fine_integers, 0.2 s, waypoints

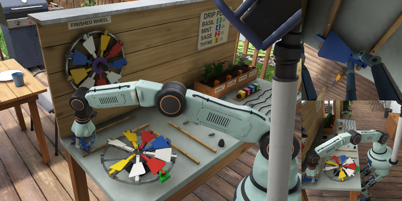R 655 257 878, 15 -4 -99, -96 24 -16, 72, tips 0 -108 131, 11 4 147, -12 4 148. Base. Camera -97 822 1607, 50 -71 -49, -82 -58 0
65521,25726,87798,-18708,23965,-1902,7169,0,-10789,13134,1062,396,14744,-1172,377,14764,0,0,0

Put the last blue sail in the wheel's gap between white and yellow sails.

65524,25731,87816,-18706,23961,-1905,5666,0,-10715,13129,-805,245,13752,596,319,13874,-19,-12,0
